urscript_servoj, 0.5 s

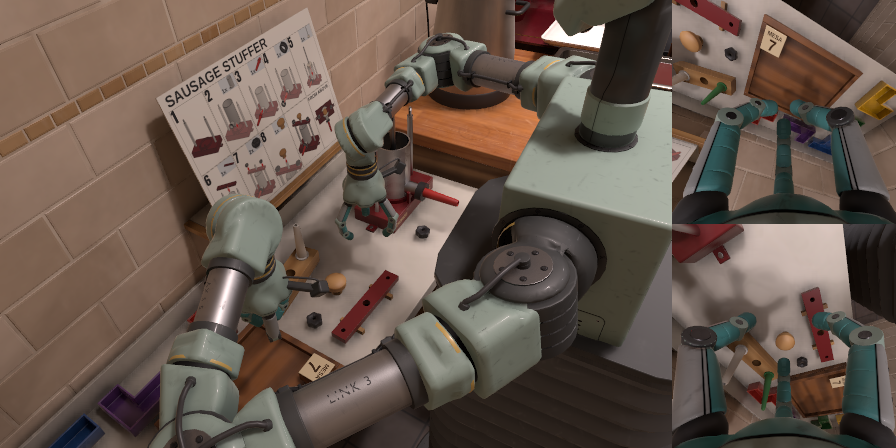R joints 82 29 -94 114 113 -106 -3, 429 -99 156, 2 -4 -100, -54 84 -4, 72, tips 0 -44 147, 38 22 147, -38 22 146. L joints 79 60 -70 129 125 -116 68, 409 258 257, 13 -8 -99, -77 62 -15, 17, tips 0 17 146, 14 -9 146, -14 -8 146. Torso joints 492. Base. Camera 1 602 921, 43 -60 -68, -85 -51 -10
servoj([1.4373, 0.4981, -1.6436, 1.9898, 1.9729, -1.8529, -0.0462]) # right
rq_move(126) # right
set_thumb([0.000, -0.044, 0.147]) # right
set_index([0.038, 0.022, 0.147]) # right
set_middle([-0.038, 0.022, 0.146]) # right
servoj([1.3752, 1.0429, -1.2234, 2.2540, 2.1897, -2.0267, 1.1846]) # left
rq_move(225) # left
set_thumb([0.000, 0.017, 0.146]) # left
set_index([0.014, -0.009, 0.146]) # left
set_middle([-0.014, -0.008, 0.146]) # left
set_torso([0.492])
set_base([0.000, 0.000, 0.0000])

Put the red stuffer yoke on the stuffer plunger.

servoj([1.2384, 0.3212, -1.6214, 1.9380, 1.8212, -1.8875, -0.5069]) # right
set_index([0.039, 0.022, 0.147]) # right
servoj([1.3725, 1.0429, -1.2231, 2.2544, 2.1867, -2.0252, 1.1838]) # left
set_thumb([0.000, 0.016, 0.147]) # left
set_index([0.014, -0.008, 0.146]) # left
set_middle([-0.014, -0.008, 0.147]) # left
set_base([0.000, 0.000, -0.0001])
